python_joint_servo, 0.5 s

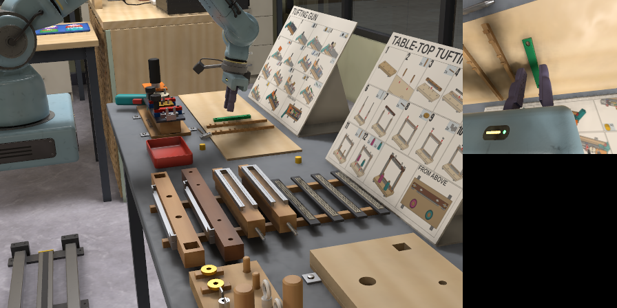R joints -20 58 -6 86 -4 57 -6, 582 172 796, -21 1 -98, 1 100 0, 22. Torso joints 523. Base. Camera 177 -1373 1218, 24 91 -33, 96 -27 -4
arm.servo_j([-0.358, 1.008, -0.102, 1.495, -0.061, 0.998, -0.109])
arm.gripper.move(0.022)
torso.move(0.523)
base.move(0.000, 0.000, 0.000)

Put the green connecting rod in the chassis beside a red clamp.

arm.servo_j([-0.344, 1.064, -0.100, 1.454, -0.058, 0.979, -0.112])
arm.gripper.move(0.010)
